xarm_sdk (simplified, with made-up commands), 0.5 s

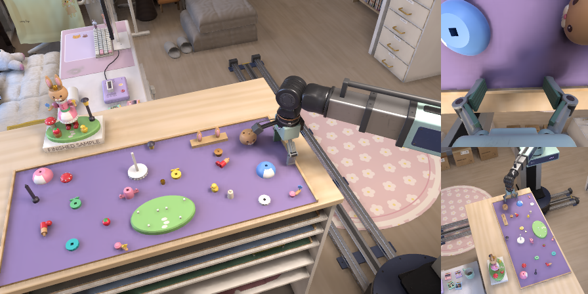R 496 -405 851, 1 0 -100, -1 -100 0, 96. Base. Camera 874 295 1669, -17 -68 -71, -96 28 -4
arm.set_servo_cartesian([496.0, -405.4, 851.0, -179.9, -0.6, -0.5])
arm.set_gripper_position(850)
base.move(0.0, 0.0, 0.0)

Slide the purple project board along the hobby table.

arm.set_servo_cartesian([420.3, -404.8, 851.0, -179.9, 0.1, -0.2])
